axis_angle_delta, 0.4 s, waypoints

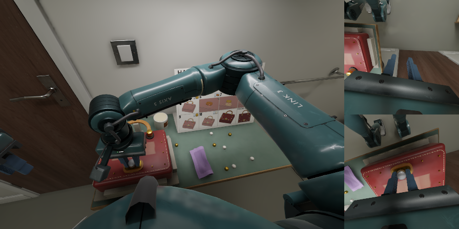R 305 79 113, 0 0 -100, 7 100 0, 23. L 307 350 173, 0 1 -100, 16 99 1, 30. Base. Head -10 43. Camera 111 -15 482, 72 -13 -68, -18 -98 0

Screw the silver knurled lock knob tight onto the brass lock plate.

right position: -0.1 0.1 0.0; rotation: 0.00 0.00 -1.00 18.1; gripper: 0.0
left position: 0.0 0.0 0.0
base: 0.0 0.0 0.0
